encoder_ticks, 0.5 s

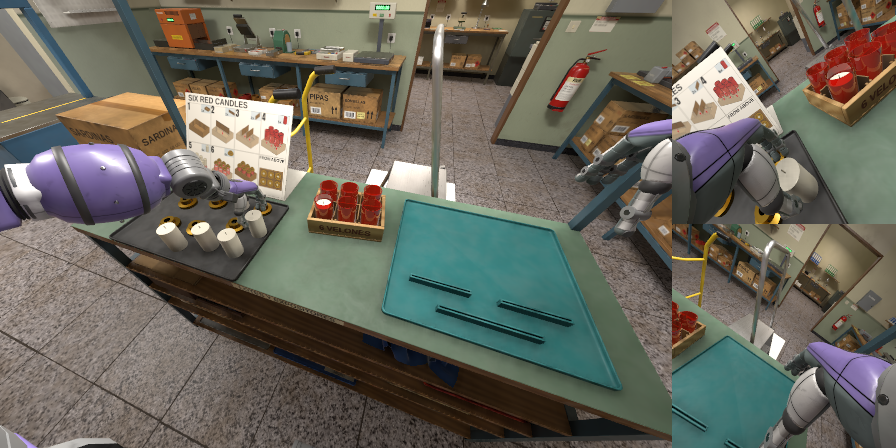R joints 119 66 -79 115 -107 82 -130, 497 -253 307, 0 0 -100, 100 0 0, 96, tips 15 -12 123, 21 106 124, 4 106 125, -13 107 122. L joints 94 80 -92 103 59 -41 39, 494 392 78, 0 0 -100, -100 -1 0, 58, tips 15 -10 124, 24 -83 125, 6 -83 125, -10 -40 66. Torso joints 478. Base. Camera 139 26 510, 66 23 -72, 32 -95 0
3403,2798,1149,3361,835,2979,566,96,15,-12,123,21,106,124,4,106,125,-13,107,122,3113,2955,996,3224,2721,1585,2491,58,15,-10,124,24,-83,125,6,-83,125,-10,-40,66,478,0,0,2048

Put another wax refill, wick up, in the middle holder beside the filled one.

3403,2798,1149,3361,835,2979,566,96,15,-12,123,21,106,124,4,106,125,-13,107,122,3112,2955,996,3224,2720,1586,2491,45,15,-17,124,24,-76,125,6,-76,125,-10,-40,65,478,0,0,2048
